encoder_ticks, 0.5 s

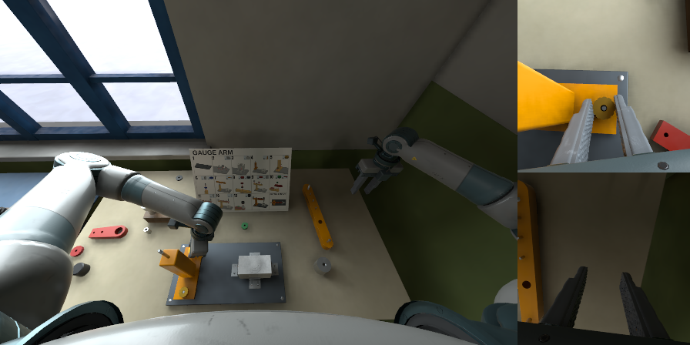R joints 47 62 -53 108 -109 93 38, 532 -421 141, 0 0 -100, 2 -100 0, 46. L joints 70 34 -118 131 62 -96 27, 328 254 40, -8 42 -90, 98 20 0, 29. Torso joints 822. Base. Head 0 50. Camera 132 -1 735, 64 0 -77, 0 -100 0
2585,2755,1444,3274,813,3111,2477,46,2845,2440,705,3539,2749,951,2356,29,822,0,0,2048,2048,2616

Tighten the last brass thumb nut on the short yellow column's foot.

2585,2755,1444,3274,813,3112,2477,46,2819,2502,797,3473,2869,999,2532,44,822,0,0,2048,2048,2616
